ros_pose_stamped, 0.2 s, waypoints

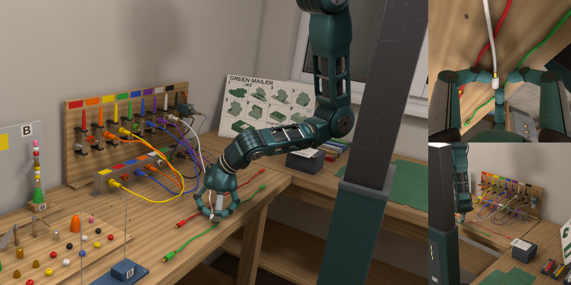R 232 130 855, 0 8 -100, -100 1 0, 31, tips 0 -24 136, 21 12 136, -20 12 137. Base. Camera -167 1000 1403, 42 -85 -32, -88 -47 10
pose: {position: {x: 0.2321, y: 0.1297, z: 0.8548}, orientation: {x: -0.704, y: 0.709, z: 0.030, w: 0.027}}
gripper: {position: 0.0307}
thumb: {thumb_x: 0.0000, thumb_y: -0.0236, thumb_z: 0.1362}
index: {index_x: 0.0206, index_y: 0.0119, index_z: 0.1365}
middle: {middle_x: -0.0204, middle_y: 0.0118, middle_z: 0.1365}
base: {forward: 0.0000, left: 0.0000, turn_left: 0.000}

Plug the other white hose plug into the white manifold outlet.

pose: {position: {x: 0.2358, y: 0.1291, z: 0.8532}, orientation: {x: -0.704, y: 0.709, z: 0.029, w: 0.028}}
index: {index_x: 0.0208, index_y: 0.0122, index_z: 0.1357}
middle: {middle_x: -0.0205, middle_y: 0.0122, middle_z: 0.1361}
base: {forward: 0.0001, left: 0.0000, turn_left: 0.000}
